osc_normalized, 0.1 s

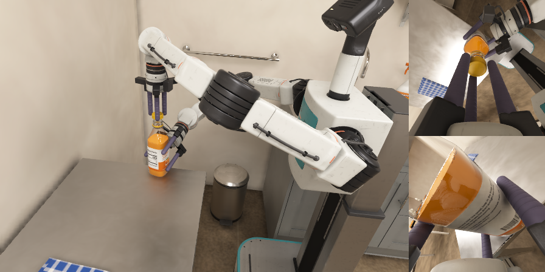R 634 5 80, 31 91 -28, 95 -32 0, 100. L 642 -19 258, 0 0 -100, -73 -69 0, 40. Camera 416 835 697, 5 -86 -51, -99 -10 6

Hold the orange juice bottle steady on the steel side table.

[0.000, 0.000, 0.000, 0.000, 0.000, 0.000, -0.62, 0.000, -0.002, 0.000, 0.000, 0.000, 0.000, 0.46]
